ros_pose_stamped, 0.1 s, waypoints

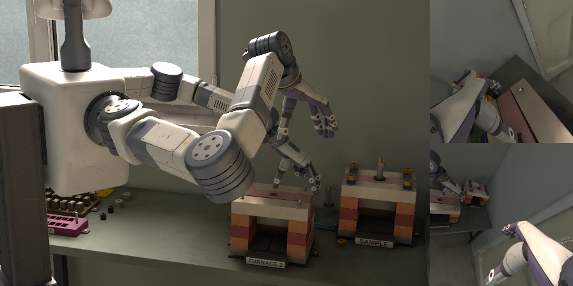R 420 -381 491, 0 0 -100, 100 0 0, 96, tips 15 -12 123, 21 106 124, 4 106 125, -13 107 122, -28 104 102. L 671 -64 209, -1 2 -100, -66 75 2, 96, tips 15 12 123, 24 -106 124, 7 -106 126, -10 -40 66, -22 -39 59. Base. Camera -459 -1431 896, 50 81 -30, 85 -53 0
right_pose: {position: {x: 0.4200, y: -0.3808, z: 0.4912}, orientation: {x: -0.708, y: -0.707, z: 0.000, w: 0.001}}
right_gripper: {position: 0.0960}
right_thumb: {thumb_x: 0.0150, thumb_y: -0.0120, thumb_z: 0.1231}
right_index: {index_x: 0.0211, index_y: 0.1057, index_z: 0.1242}
right_middle: {middle_x: 0.0040, middle_y: 0.1063, middle_z: 0.1253}
right_ring: {ring_x: -0.0125, ring_y: 0.1067, ring_z: 0.1216}
right_little: {little_x: -0.0281, little_y: 0.1044, little_z: 0.1022}
left_pose: {position: {x: 0.6707, y: -0.0638, z: 0.2091}, orientation: {x: 0.355, y: -0.935, z: -0.010, w: 0.000}}
left_gripper: {position: 0.0960}
left_thumb: {thumb_x: 0.0148, thumb_y: 0.0121, thumb_z: 0.1229}
left_index: {index_x: 0.0236, index_y: -0.1059, index_z: 0.1240}
left_middle: {middle_x: 0.0066, middle_y: -0.1061, middle_z: 0.1257}
left_ring: {ring_x: -0.0098, ring_y: -0.0404, ring_z: 0.0659}
left_little: {little_x: -0.0215, little_y: -0.0392, little_z: 0.0595}
base: {forward: 0.0000, left: 0.0000, turn_left: 0.000}

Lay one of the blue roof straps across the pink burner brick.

right_pose: {position: {x: 0.4201, y: -0.3810, z: 0.4903}, orientation: {x: -0.707, y: -0.707, z: 0.000, w: 0.001}}
right_thumb: {thumb_x: 0.0149, thumb_y: -0.0120, thumb_z: 0.1231}
left_pose: {position: {x: 0.6707, y: -0.0638, z: 0.2691}, orientation: {x: 0.355, y: -0.935, z: -0.013, w: 0.001}}
left_thumb: {thumb_x: 0.0149, thumb_y: 0.0117, thumb_z: 0.1234}
left_index: {index_x: 0.0236, index_y: -0.1053, index_z: 0.1247}
left_middle: {middle_x: 0.0066, middle_y: -0.1063, middle_z: 0.1256}
left_ring: {ring_x: -0.0098, ring_y: -0.0401, ring_z: 0.0650}
left_little: {little_x: -0.0213, little_y: -0.0393, little_z: 0.0595}
base: {forward: 0.0000, left: 0.0000, turn_left: -0.001}
